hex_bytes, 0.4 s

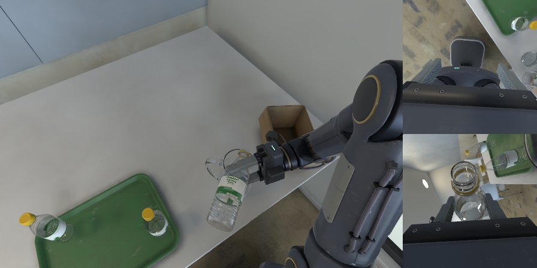R 68 528 224, -94 16 -29, 21 96 -16, 58. L -139 375 -115, 0 100 0, 22 0 98, 110. Camera 838, -2 83 56, 100 3 0

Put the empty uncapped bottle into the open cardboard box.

81A7367635F38E453789E800800800800800800000
